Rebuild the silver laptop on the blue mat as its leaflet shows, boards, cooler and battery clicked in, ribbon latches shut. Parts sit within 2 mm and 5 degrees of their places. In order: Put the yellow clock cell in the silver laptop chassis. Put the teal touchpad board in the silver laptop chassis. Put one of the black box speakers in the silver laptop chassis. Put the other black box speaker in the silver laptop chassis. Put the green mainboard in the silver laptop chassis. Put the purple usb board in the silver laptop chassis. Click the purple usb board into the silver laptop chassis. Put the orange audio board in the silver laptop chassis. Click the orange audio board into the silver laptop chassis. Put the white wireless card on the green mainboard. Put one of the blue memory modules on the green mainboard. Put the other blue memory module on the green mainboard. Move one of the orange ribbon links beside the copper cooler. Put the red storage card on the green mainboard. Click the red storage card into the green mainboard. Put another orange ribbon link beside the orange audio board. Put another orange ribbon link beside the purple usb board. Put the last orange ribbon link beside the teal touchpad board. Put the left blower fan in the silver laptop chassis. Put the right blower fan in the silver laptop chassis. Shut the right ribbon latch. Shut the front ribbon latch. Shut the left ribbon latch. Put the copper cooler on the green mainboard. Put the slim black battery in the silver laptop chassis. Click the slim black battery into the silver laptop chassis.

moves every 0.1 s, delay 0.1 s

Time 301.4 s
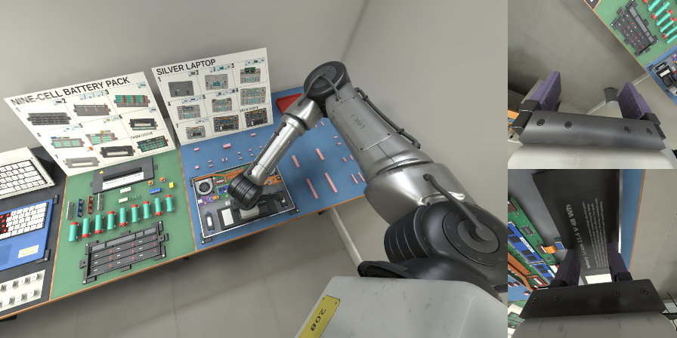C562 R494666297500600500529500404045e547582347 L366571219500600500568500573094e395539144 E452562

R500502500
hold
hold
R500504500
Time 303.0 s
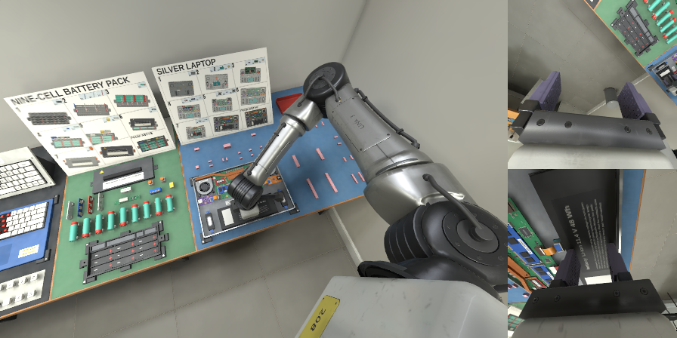C562 R494665297500600500529500404045e547582348 L366571219500600500568500573094e395539144 E452562

R492460524500531500500
R491465528500538500540
R490469530500541500540
R490471531500542500540
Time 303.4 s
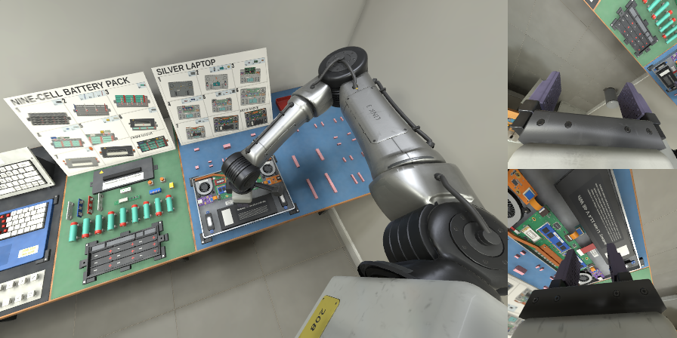C562 R492650306500600500490500401045e554574349 L366571219500600500568500573094e395539144 E452562

R489472531500542500540
R490473531500541500540e510486501
R490475530500539500532e507487501
R491478528500536500500e505490500
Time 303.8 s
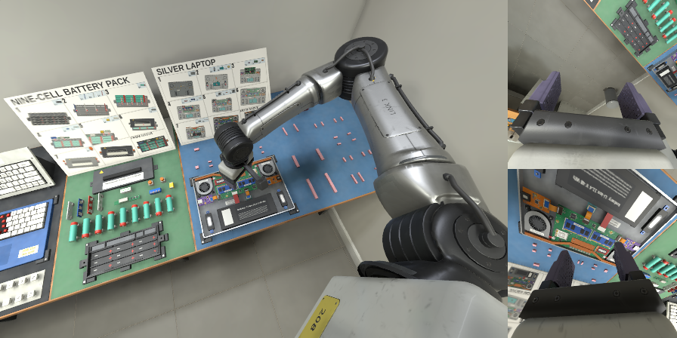C562 R488638319500600500435500424070e560569350 L366571219500600500568500573094e395539144 E452562

R493482522500531500500e504491500
R494486518500525500500e502493500
R496490513500518500500
R497493509500512500500
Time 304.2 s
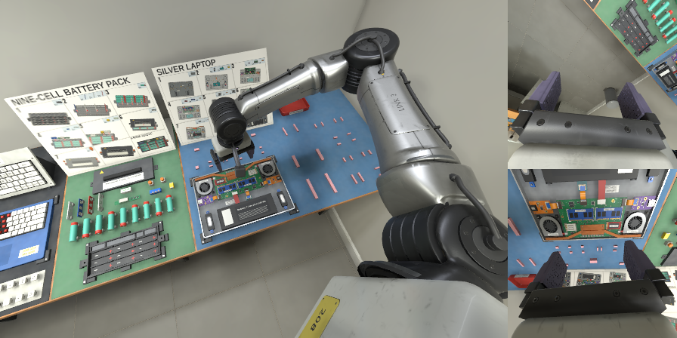C562 R485630328500600500408499460093e561565350 L366572219500600500568500573094e395539144 E452562

R498497504501506500500
hold
hold
R500500500
